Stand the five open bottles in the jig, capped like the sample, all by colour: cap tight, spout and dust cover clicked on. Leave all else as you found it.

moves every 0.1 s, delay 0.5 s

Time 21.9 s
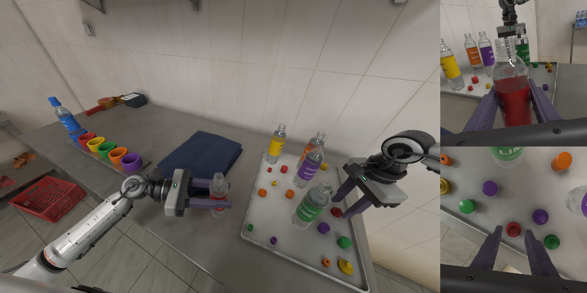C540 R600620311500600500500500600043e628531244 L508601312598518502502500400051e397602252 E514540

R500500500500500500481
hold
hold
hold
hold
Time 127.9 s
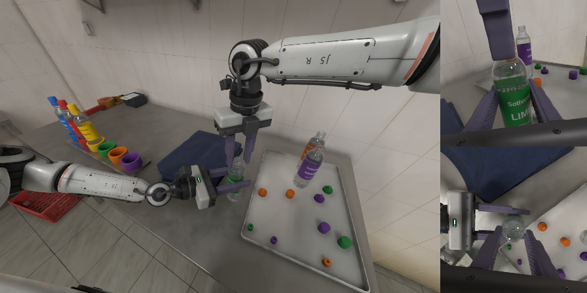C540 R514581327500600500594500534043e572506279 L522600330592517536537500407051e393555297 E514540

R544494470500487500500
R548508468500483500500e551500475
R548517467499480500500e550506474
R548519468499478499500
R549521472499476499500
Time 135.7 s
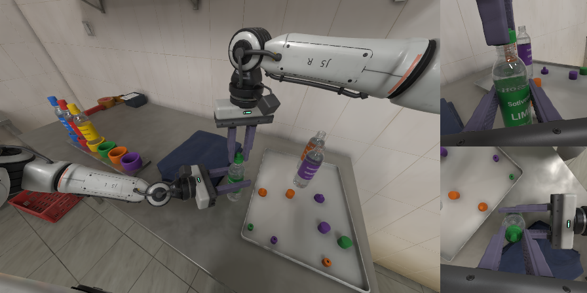C540 R514577327500600500401500483030e574514282 L522600330592517536537500407051e393556297 E514540

R500502500499556500500
R500502500499557500500
R499502500499557500500e495489496
R499503500499557500500
R499503500500557500500
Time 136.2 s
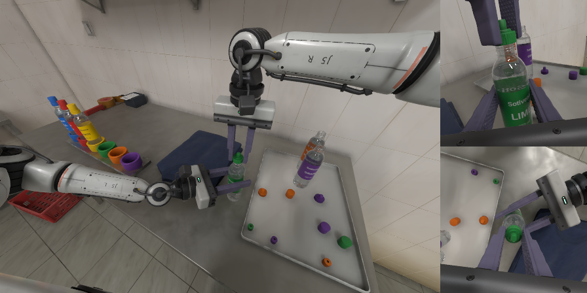C540 R514577327500600500407500537030e574512281 L522600330592517536537500407051e393556297 E514540

R499503500500556500500
R499503500499556501500
R499503500499557501500e495489495
R499503500500557501500
R499503500500557501500
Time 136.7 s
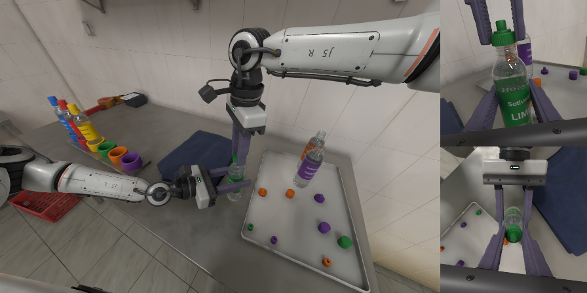C540 R514577327500600500486500599030e572507280 L522600330592517536537500407051e393555297 E514540

R499503500500556501500
R499503501500556501500
R499503501500557501500
R499503501500557501500e490488493
R499503501500557501500
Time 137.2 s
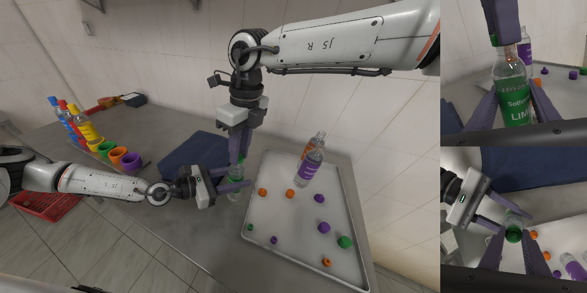C540 R514577327501600500579499561030e569501277 L522600330592517536537500407051e393556297 E514540

R499503501500557501500
R499503501501556500500
R499503501501556500500e493494496
R500502501501557500500e499499499
R500503501501553500510
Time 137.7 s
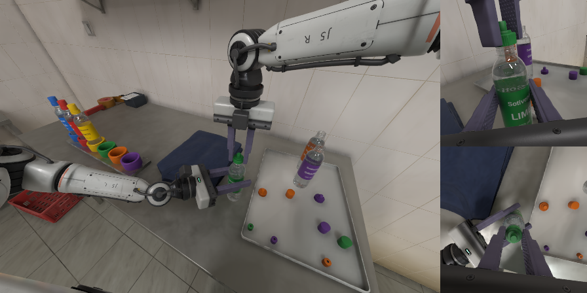C540 R514578327501600500592499461030e565495274 L522600330592517536537500407051e393556297 E514540

R500502501501533500500
R500502501501512500500
hold
R500500500500496500500
R499500500500476500500
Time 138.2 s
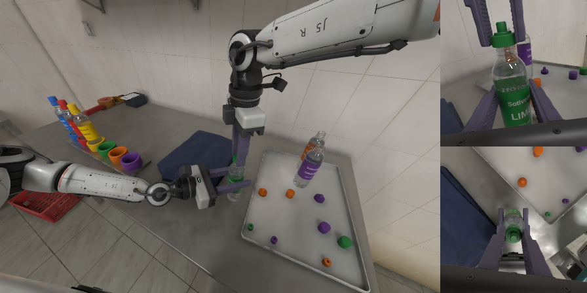C540 R514578327500600499512499401030e561491272 L522600330592517536537500407051e393555297 E514540

R499500500500454500500
R501500500501444500500
R500500500501442500500
R500499500500442500500
R500500500500442500500
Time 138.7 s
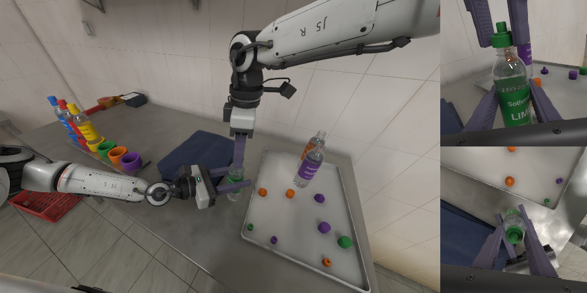C540 R514578327500600500485500401040e560491271 L522599330592517536537500407051e393555297 E514540

R500500500500442500500
R500500500500441500500
R500500500500442500500
R500500500500442500500e506509504
R500500500500442500500
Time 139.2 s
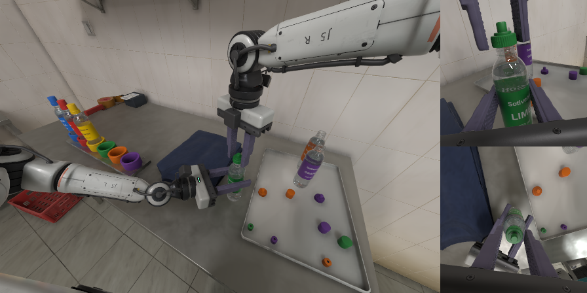C540 R514578327500600500574500433040e566496275 L522600330592517536537500407051e393555297 E514540

R500500500500442500500
R500500500500442500500
R500500500500442500500
R500500500500442500500
R500500500500441500500e502508503
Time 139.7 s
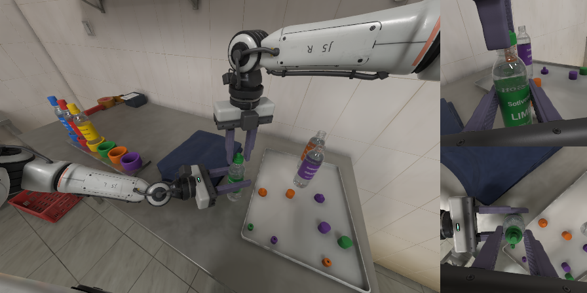C540 R514578327500600500594500535040e570503278 L522600330592517536537500407051e393555297 E514540

R500500500500441500500
R500500500500442500500
R500500499500442500500
R500500500500442500500
R500500500500442500500e500505502
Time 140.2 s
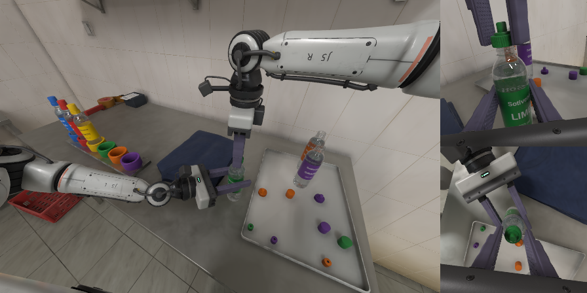C540 R514578327500600500513500599040e573509281 L522600330592517536537500407051e393555297 E514540

R500500500500446500460
R500500500500466500500
R500501500500488500500
R500500500500498500500
hold
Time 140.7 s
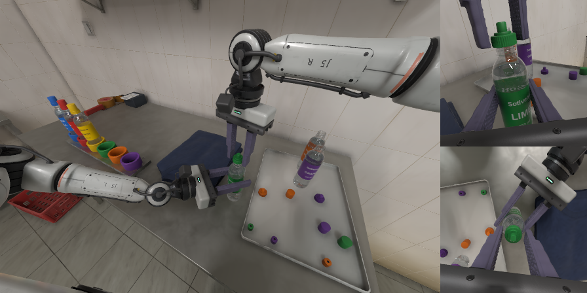C540 R514578327500600500417500556040e574514282 L522600330592517536537500407051e393555297 E514540

hold
R500500500500522500500
R500501500500545500500 L500500500500500500496
R499501500500553500500
R499501500500554500500
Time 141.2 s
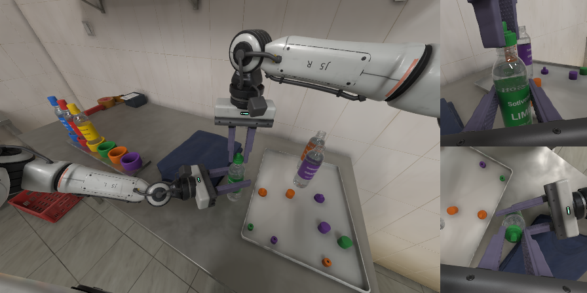C540 R514578327500600500400500507030e574516283 L522600330592517536537500407051e393555297 E514540

R499501500500554500500
R500501500500554500500e497490497
R500501500500554500500
R500501500500553500500
R499501500500553500500 L500500500500500500506
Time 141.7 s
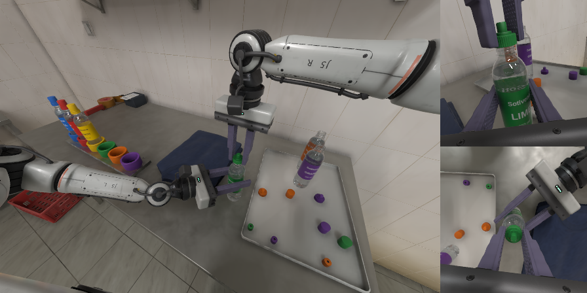C540 R514578327500600500417500556030e574514282 L522600330592517536537500407051e393556297 E514540

R499501500500554501500
R499501500500554501500e496489496
R499501500500554501500
R499501501500554501500
R499501501500554501500
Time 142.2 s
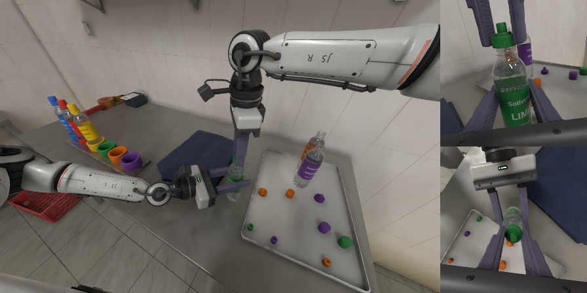C540 R514578327500600500504500600030e573509281 L522600330592517536537500407050e393556297 E514540

R500501501500553501500
R499501501500553501500
R499501501500554501500e494488494
R499502501500554501500
R500502501501554501500
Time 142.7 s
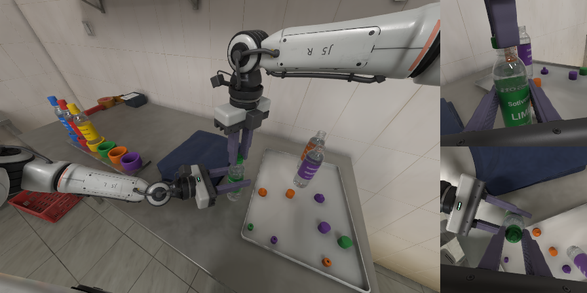C540 R514578327501600500587499550030e571504279 L522600330592517536537500407050e392555297 E514540

R500502501501553501500 L500500500
R500502501500549501500
R500502501500543500500
R500502501501536500500
R500502501501531500500
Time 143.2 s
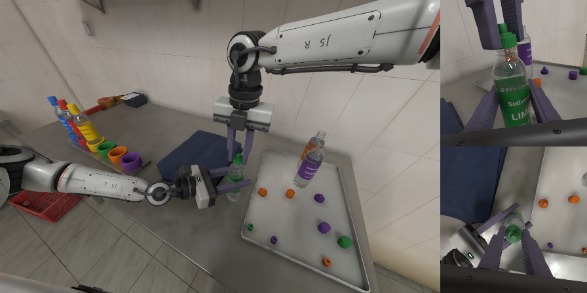C540 R514578327501600499588499453030e567499276 L522600330592517536536500407050e393555297 E514540

R500502501501528500500
R500502501501524500500
R501502501500515500500
hold
hold
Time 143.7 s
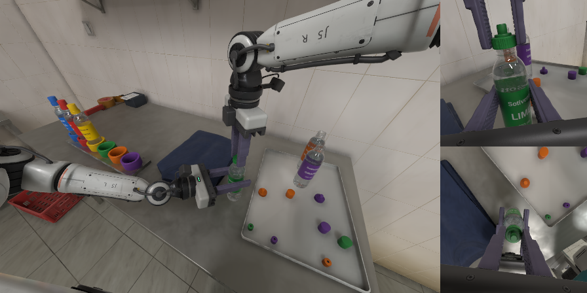C540 R514578327500600499525499403030e563494273 L522600330592517535535500406050e392556297 E514540

hold
R500500500500500500500
hold
hold
hold
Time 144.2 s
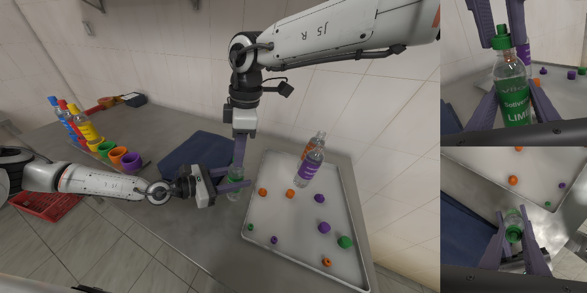C540 R513578327500600500494500400030e562492272 L522600330592517534535500406050e392556297 E514540

R500500500500501500513
hold
hold
hold
R500500500500500500500
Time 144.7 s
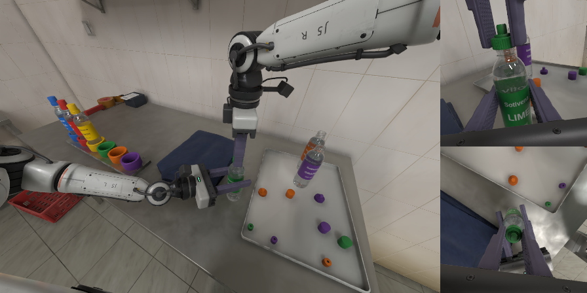C540 R513578327500600500494500400030e562492272 L522600330592517535536500407050e392556297 E514540

hold
R500496500500501500500
R501484500
R506473499500499500500
R518468494500492500500
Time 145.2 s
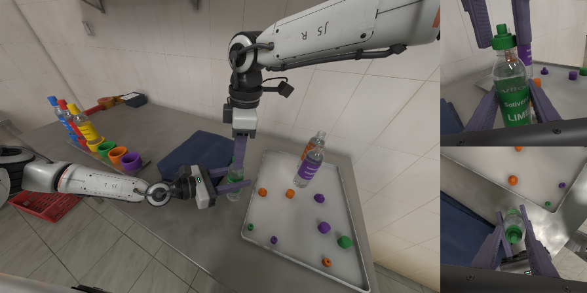C540 R513578327500600500493500400043e562492272 L522600330592517536537500407050e393556297 E514540

R528476490500482500500
R532497487500470500500
R530516485500461500487
R524524483500457500500
R517525481500455499500
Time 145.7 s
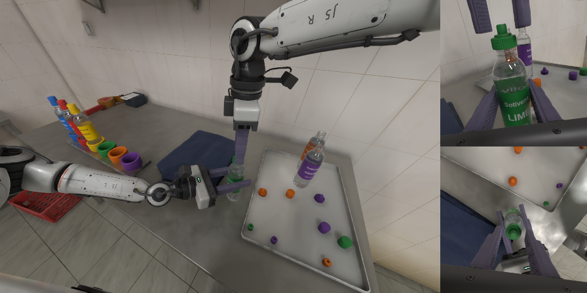C540 R514572326500600500494500400043e563490271 L522600330592517536537500407050e393556297 E514540

R508524479500455499500
R501522478500455500500e516510501
R495521478500455500500e511510502
R491521478500455500500e507512505
R490522479499456500500e505514507
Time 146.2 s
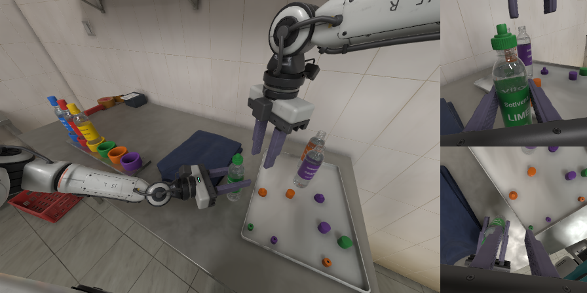C540 R529572319499600500549500413037e581490266 L522600330592517536537500407050e392556297 E514540

R491524482499456500500e504515509
R492527485500455500500
R493530487500455500500
R494532490500456500500
R496535493500456501500
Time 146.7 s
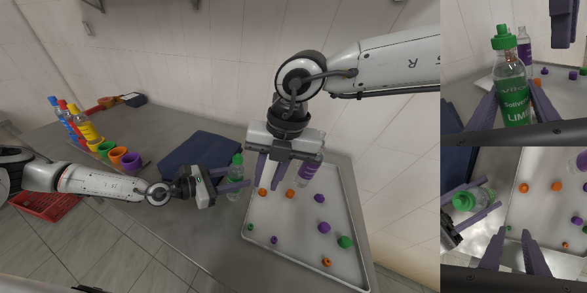C540 R529584307500600500598500480030e589496267 L522599330592517536537500407050e392555297 E514540

R497539495500457501500
R499539497500463500500e497523511
R499534498500475500500
R500524500500487500500
R500512500
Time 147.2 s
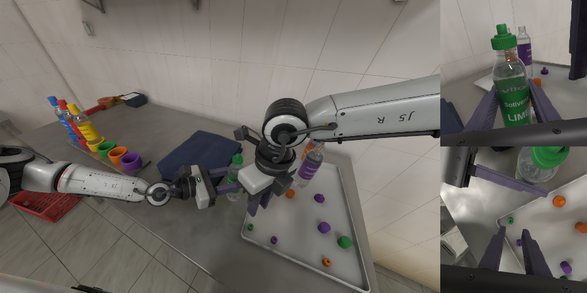C540 R525599300501600500580500560030e590506273 L522600330592517536537500407050e393556297 E514540

hold
R500500501
hold
R501504500
R500514500
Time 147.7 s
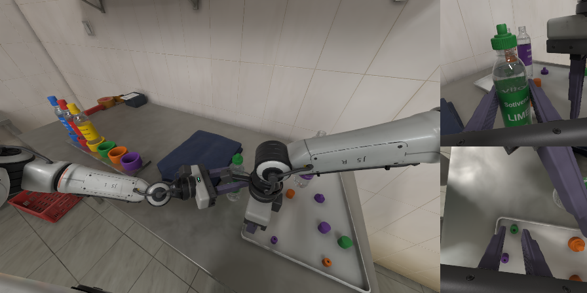C540 R525618298500600500535500594030e589518278 L522599330592517536537500407050e393556297 E514540

R500518500
R500511501
R500503500
hold
R500500500500500500480
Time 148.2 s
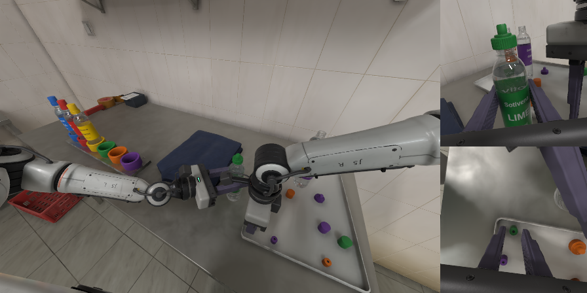C540 R525620298500600500535500594030e589520279 L522599330592517536537500407050e392556297 E514540

hold
hold
hold
hold
hold
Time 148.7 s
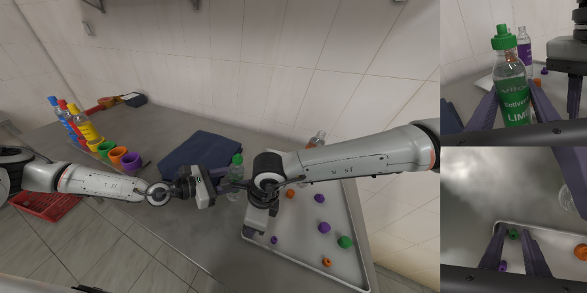C540 R525624298500600500535500594030e588522280 L522599330592517536537500407050e393556297 E514540

hold
hold
R500487500
R501472502
R504456506500503500500
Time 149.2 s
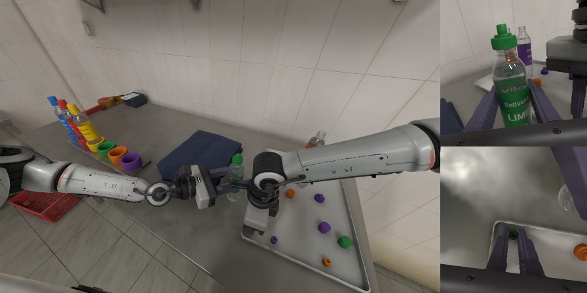C540 R525624298500600500535500594016e588522280 L522599330592517536537500407050e392555297 E514540

R506447511500506500500e509473486
R511445520500508500500e509474485
R514447528500509500500e505480488
R513450535499510500500e499485493
R508452537500511500500
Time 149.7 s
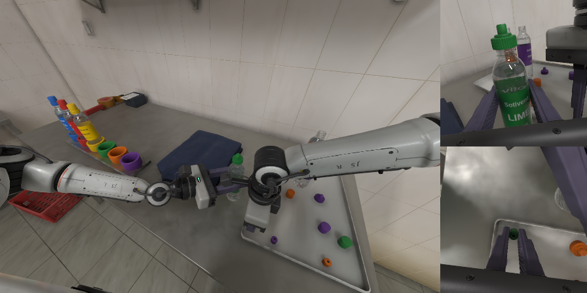C540 R525618298500600500535500594016e590519278 L522599330592517536537500407050e393556297 E514540

R494452534500511499500
R480452529500510499500
R466456523501508499500
R460466518501507500500
R469490512501505500500
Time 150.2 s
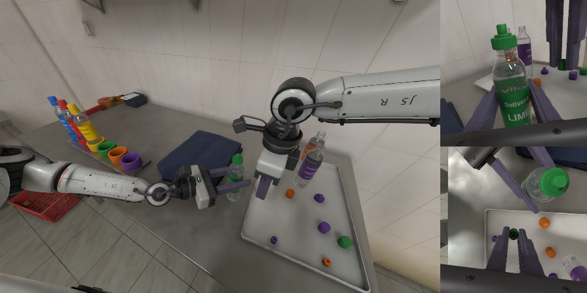C540 R530590311499600500549500587016e593507272 L522600330592517536537500407050e392556297 E514540

R482511507
R494514504
R498505501
hold
R500500500
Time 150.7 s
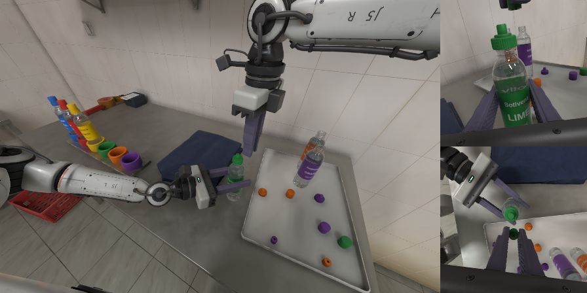C540 R518566325500600500563500578016e575500276 L522600330592517536537500407050e393556297 E514540

hold
R501503500
R501505500
R501506500
R500505501
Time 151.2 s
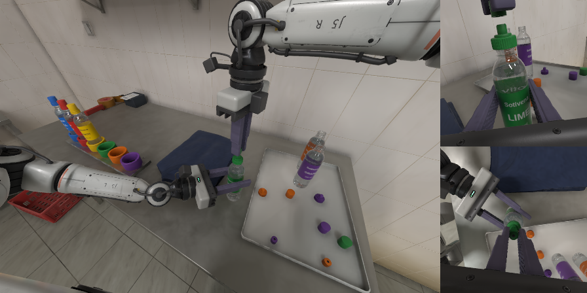C540 R513569327500600500564500577016e570502278 L522600330592517536537500407050e393556297 E514540

R500506500
R500506500
hold
hold
hold
